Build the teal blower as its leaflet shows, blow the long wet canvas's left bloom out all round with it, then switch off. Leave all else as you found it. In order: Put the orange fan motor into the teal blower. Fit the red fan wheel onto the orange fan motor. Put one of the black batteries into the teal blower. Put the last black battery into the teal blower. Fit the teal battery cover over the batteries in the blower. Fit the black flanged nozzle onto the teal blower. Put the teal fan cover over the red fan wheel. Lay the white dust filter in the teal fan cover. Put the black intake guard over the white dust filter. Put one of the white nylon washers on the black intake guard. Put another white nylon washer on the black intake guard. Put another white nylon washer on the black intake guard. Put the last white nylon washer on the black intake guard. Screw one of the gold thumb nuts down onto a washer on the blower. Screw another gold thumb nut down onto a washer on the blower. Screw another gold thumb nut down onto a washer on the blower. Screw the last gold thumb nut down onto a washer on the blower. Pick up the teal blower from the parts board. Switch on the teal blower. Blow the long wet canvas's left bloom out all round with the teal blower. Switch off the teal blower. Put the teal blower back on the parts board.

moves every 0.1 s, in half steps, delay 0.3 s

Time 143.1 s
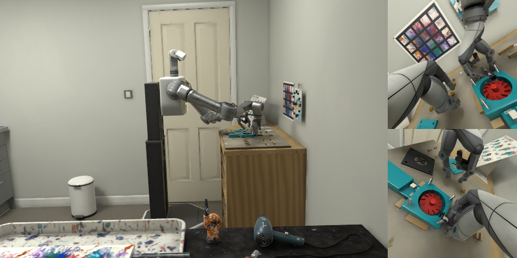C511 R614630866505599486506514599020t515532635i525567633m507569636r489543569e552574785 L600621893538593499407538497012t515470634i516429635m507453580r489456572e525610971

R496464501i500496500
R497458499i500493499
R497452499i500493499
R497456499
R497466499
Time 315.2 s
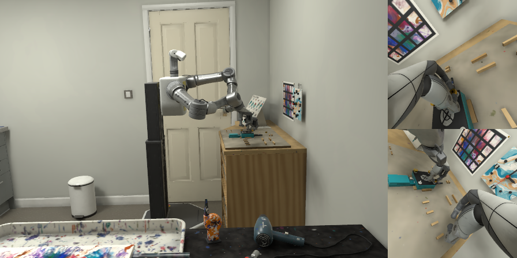C511 R584604809500600500583500556006t517535622i518567624m507547580r490544571e503561730 L605623862500600500401500485004t517463622i519435623m507452568r489453560e570519930

L499502503t499493498
Lt499493498
Lt499493498
Lt499493498
L496500501t499493498e503520508
Lt499493498e506556536
Lt499493498e507590552
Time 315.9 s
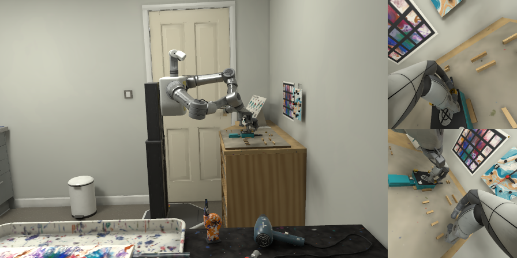C511 R584604809500600500583500556006t517535622i518567624m507547580r490544571e503561730 L605624862501600501401501485004t517463622i519435623m507452568r489453560e570521930

Lt499493498e500608555
Lt499493498e493610547
L498500501t499493498e486612534
Lt499493498e479614526
Lt499493497e473614520
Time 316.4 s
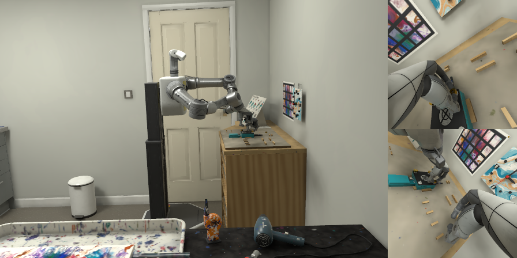C511 R584604809500600500583500556006t517535622i518567624m507547580r490544571e503561730 L605624862500600501401500485004t517463622i518434623m507452568r489453560e571537939

Lt499493497e467614509
Lt499493497e460612501
L496500501499500498500t499494498i501507497e456606490
Lt499494498e451602481
L499500503499524498500t499494498e461570505
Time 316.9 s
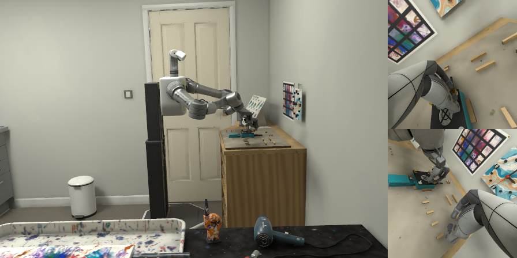C511 R584604809500600500583500556006t517535622i518567624m507547580r490544571e502561730 L605624862500600500401500485004t517463622i518434623m507452568r489453560e562572946

L499500504500568500500t499494498
L500500506500598500500t499494498
L500500506500608500500t499494498
L501500504498608501500t499494498e514432571
L501498502498610501500t499494499
